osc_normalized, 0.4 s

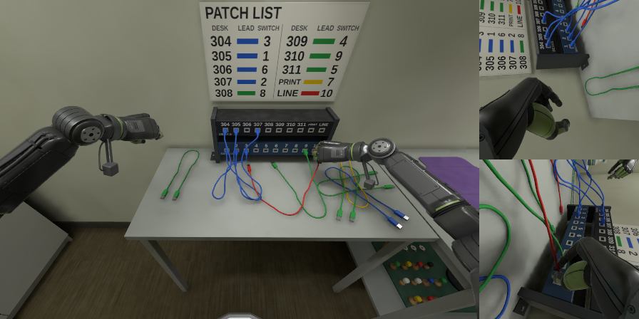R 651 -315 880, 76 1 -65, 0 100 0, 0, tips 15 41 124, 17 54 125, 6 44 67, -10 40 59, -21 40 54. L 593 297 1006, 63 32 -71, -46 89 -1, 15, tips 15 -26 124, 15 -68 125, 7 -43 74, -10 -40 66, -22 -39 59. Base. Head 0 42. Camera 107 0 1350, 75 0 -67, 0 -100 0

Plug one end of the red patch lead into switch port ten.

[0.030, -0.002, -0.001, 0.000, 0.000, 0.000, 1.00, 0.007, 0.025, -0.020, 0.007, -0.025, -0.022, 0.000, 0.000, -0.011, 0.001, 0.008, -0.013, -0.004, 0.006, -0.015, 0.000, 0.000, 0.000, 0.000, 0.000, 0.000, 0.69, 0.000, 0.000, 0.000, 0.000, 0.000, 0.000, 0.000, 0.000, 0.000, 0.000, 0.000, 0.000, 0.000, 0.000, 0.000, 0.000, 0.000, 0.000, 0.000, 0.000]
